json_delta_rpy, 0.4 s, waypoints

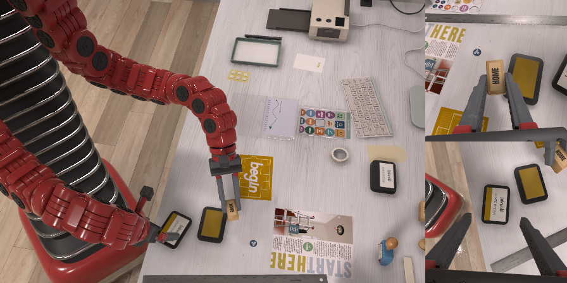R 574 154 96, -21 42 -88, 89 45 0, 80. L 610 346 59, 58 -26 -77, -42 -91 -1, 27. Camera 1101 13 1150, -51 30 -80, 56 83 -4

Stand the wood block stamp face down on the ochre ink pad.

{"right": {"position": {"x": 0.1, "y": -0.2, "z": 0.0}}, "left": {"position": {"x": -15.4, "y": -53.1, "z": -10.8}, "rotation": {"roll": -1.0, "pitch": 0.1, "yaw": -5.8}, "grip": 0.00}}
